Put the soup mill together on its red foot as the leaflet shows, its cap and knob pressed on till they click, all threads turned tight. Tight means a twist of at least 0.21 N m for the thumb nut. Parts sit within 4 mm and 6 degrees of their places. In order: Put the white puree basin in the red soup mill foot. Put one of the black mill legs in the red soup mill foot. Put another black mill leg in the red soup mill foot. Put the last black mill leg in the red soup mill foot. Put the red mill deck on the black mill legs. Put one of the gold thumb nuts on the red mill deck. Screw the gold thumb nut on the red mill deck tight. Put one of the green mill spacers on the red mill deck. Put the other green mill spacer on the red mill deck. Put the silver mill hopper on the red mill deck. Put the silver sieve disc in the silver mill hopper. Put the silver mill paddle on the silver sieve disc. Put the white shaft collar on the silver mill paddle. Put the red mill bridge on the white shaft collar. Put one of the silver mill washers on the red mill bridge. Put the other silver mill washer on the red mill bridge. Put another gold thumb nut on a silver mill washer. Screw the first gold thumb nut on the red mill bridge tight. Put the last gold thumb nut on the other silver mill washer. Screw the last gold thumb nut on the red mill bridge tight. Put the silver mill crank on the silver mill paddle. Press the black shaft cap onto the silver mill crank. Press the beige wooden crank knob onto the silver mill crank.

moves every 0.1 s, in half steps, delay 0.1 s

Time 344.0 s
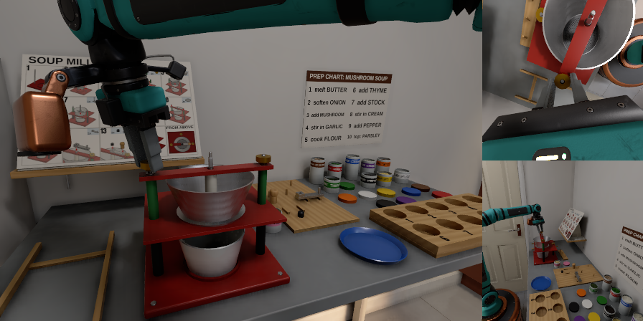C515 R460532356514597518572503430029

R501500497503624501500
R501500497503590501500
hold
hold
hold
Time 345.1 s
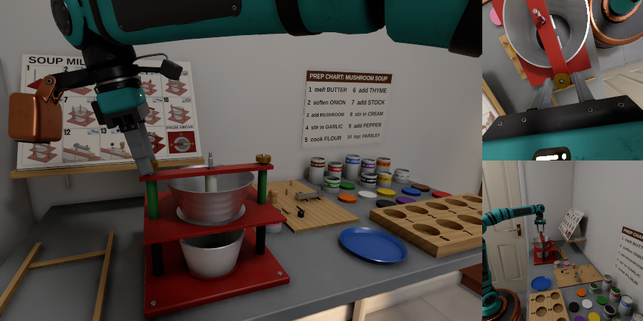C515 R460532356522597508522503402041

R502498499494500521500
R502498499489500533500
R501498497488500535500
R496500493490500528500
R487498485
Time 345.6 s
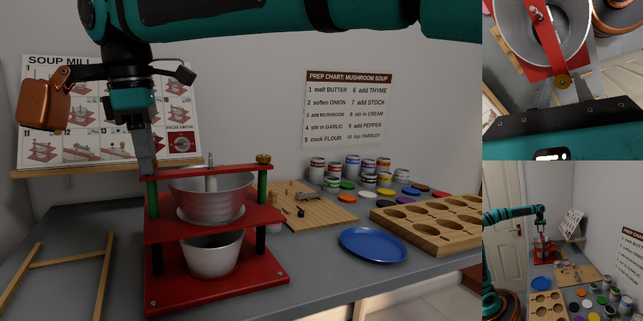C515 R460533356505600502521501402041

R491498486
R512498492
R535498498
R551496497
R548496481
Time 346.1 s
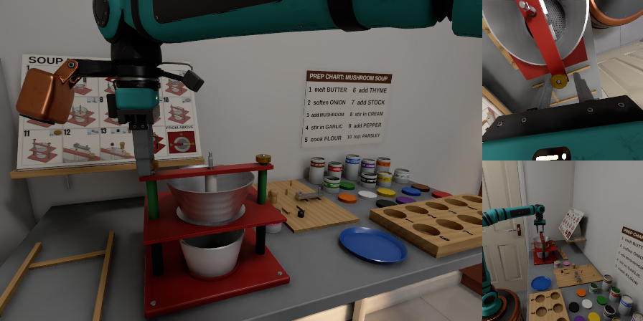C515 R461533355500600500521500402041

R537496457
R513496441
R480496441
R450498461
R432498483
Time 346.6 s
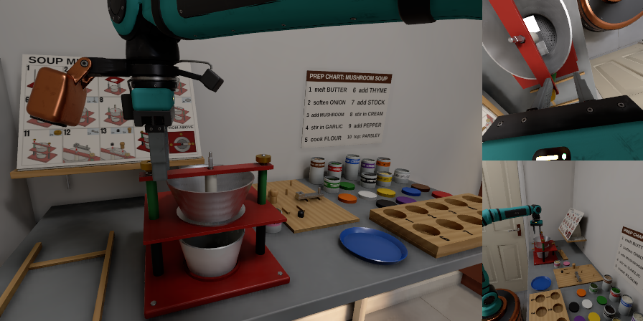C515 R466533347501600500520500402039

R437498511
R457498538
R488498554
R522498552
R551496530
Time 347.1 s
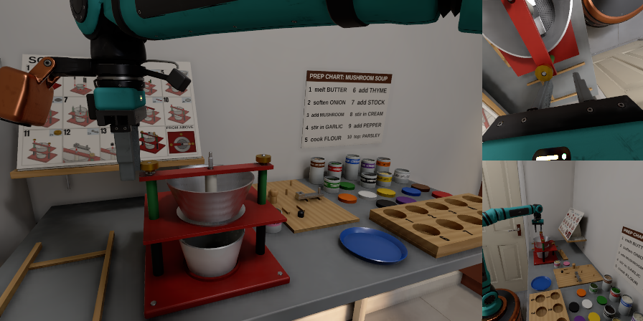C515 R455533351500600500521500402041

R569496512
R563496487
R546496459
R515496441
R482494441
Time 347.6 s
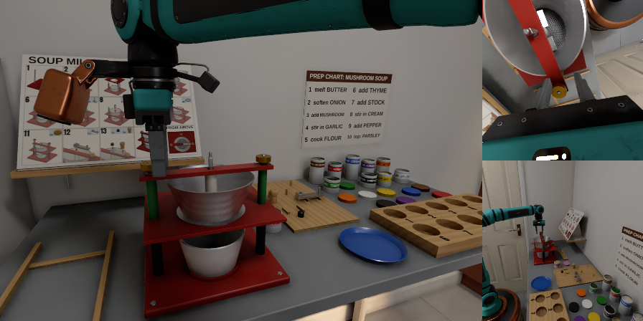C515 R467533352500600501521501402042

R452496460
R432496483
R437496511
R457498538
R488496554
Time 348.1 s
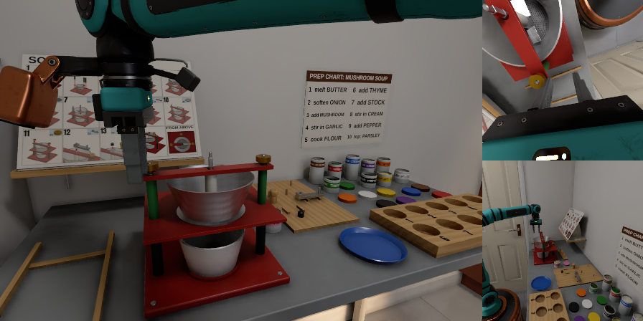C515 R457533346501600500521500402040

R522496552
R550496533
R569496512
R563496487
R546496459
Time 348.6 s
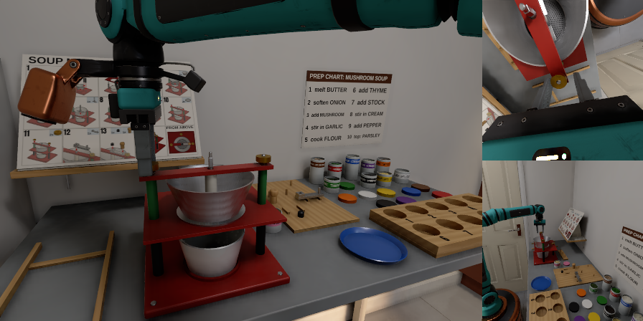C515 R461533355500600500522500402043

R515496441
R482496441
R452498460
R432498483
R431498513
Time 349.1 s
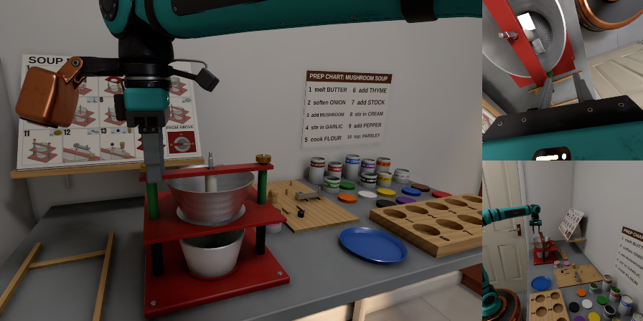C515 R463533345501600500521500402041

R440498544
R470498564
R518498559
R549496535
R545494515
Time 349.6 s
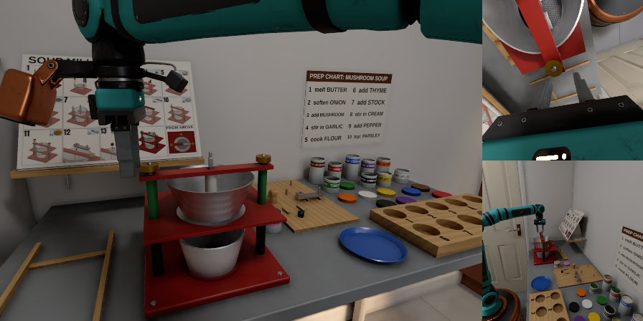C515 R456533355501600500521500402041

R521496506
hold
hold
R503498497500500500460
hold
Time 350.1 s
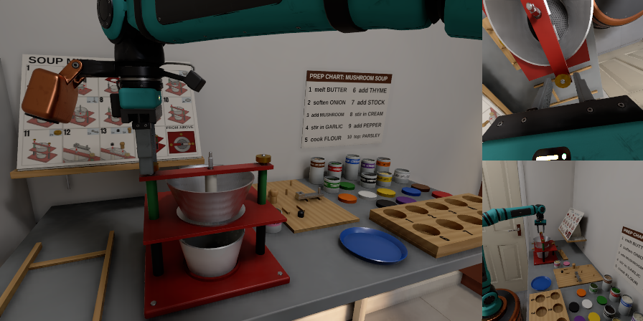C515 R460533356500600500521500402041

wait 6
R504496499
hold
hold
R504496499500546500500
R504496499500592500500
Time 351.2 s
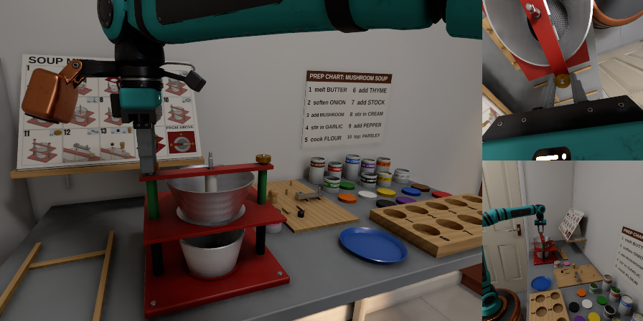C515 R460533356500600500517500401028

R504496499500626500500
R504496499502634499500
R503496497502636499500
R503496497502638499500
R503496497502636499500
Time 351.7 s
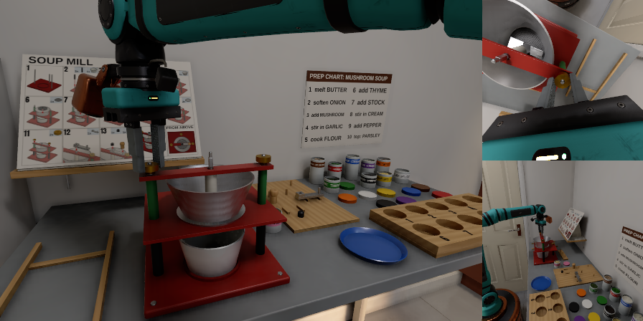C515 R460533356500600500427500431028

R503496497502636499500
R503496497502638499500
R501498497500630500500
R502498499499592498500
R502498499499548498500
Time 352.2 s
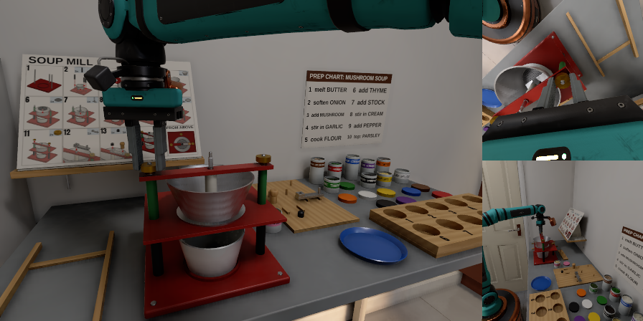C515 R460533356500600500402500519028

hold
hold
hold
R503498497500500500513
hold
